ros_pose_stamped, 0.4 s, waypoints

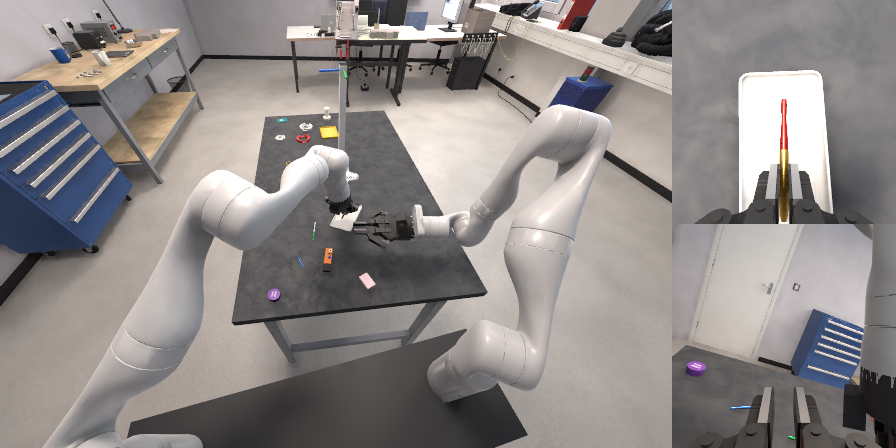R 453 -204 160, 26 96 -1, 90 -24 36, 14. L 622 -198 69, 31 -24 -92, -62 -79 0, 6. Camera 20 -19 704, 64 -16 -75, -24 -97 0
right_pose: {position: {x: 0.4529, y: -0.2041, z: 0.1601}, orientation: {x: -0.476, y: -0.527, z: -0.628, w: 0.318}}
right_gripper: {position: 0.0140}
left_pose: {position: {x: 0.6222, y: -0.1979, z: 0.0687}, orientation: {x: 0.926, y: -0.319, z: 0.189, w: 0.066}}
left_gripper: {position: 0.0058}

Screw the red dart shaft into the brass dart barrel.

right_pose: {position: {x: 0.4528, y: -0.2042, z: 0.1602}, orientation: {x: -0.476, y: -0.527, z: -0.628, w: 0.318}}
left_pose: {position: {x: 0.6273, y: -0.2021, z: 0.0653}, orientation: {x: 0.932, y: -0.302, z: 0.189, w: 0.065}}
left_gripper: {position: 0.0000}
